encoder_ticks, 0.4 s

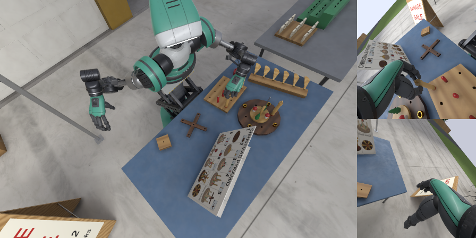R joints -52 30 130 137 -87 110 -155, 111 -508 1075, 0 0 -100, 67 -74 0, 96, tips 15 -12 123, 21 106 124, 4 106 125, -13 107 122, -28 104 102. L joints 54 39 -31 122 84 -92 -23, 412 75 920, 0 0 -100, -8 100 0, 19, tips 15 -28 124, 24 -62 125, 7 -61 125, -10 -40 66, -21 -39 59. Torso joints 180. Base. Camera 686 -471 1744, -41 24 -88, 70 70 -13
1454,2390,3529,3603,1064,3299,280,96,15,-12,123,21,106,124,4,106,125,-13,107,122,-28,104,102,2658,2490,1696,3439,3004,996,1790,19,15,-28,124,24,-62,125,7,-61,125,-10,-40,66,-21,-39,59,180,0,0,2048

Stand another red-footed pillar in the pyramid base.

1454,2390,3530,3604,1064,3299,280,96,15,-12,123,21,106,124,4,106,125,-13,107,122,-28,104,102,2658,2491,1696,3440,3004,997,1790,1,15,-34,123,23,-57,125,6,-58,125,-10,-40,66,-21,-39,59,180,0,0,2048
